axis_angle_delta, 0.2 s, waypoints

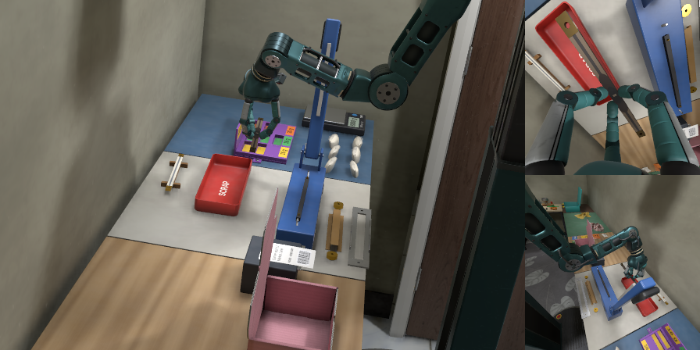R 496 -18 190, -1 -1 -100, -57 82 0, 17, tips 0 -17 151, 16 9 152, -14 8 151. Base. Camera 238 1818 938, 11 -90 -42, -98 -17 11

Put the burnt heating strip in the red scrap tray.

position: 7.7 -3.3 1.1; rotation: -0.20 -0.35 -0.92 1.9; gripper: 0.3; thumb: 0.0 0.2 -0.1; index: -0.7 -0.4 -0.3; middle: 0.4 -0.3 -0.2
base: 0.0 0.0 0.0
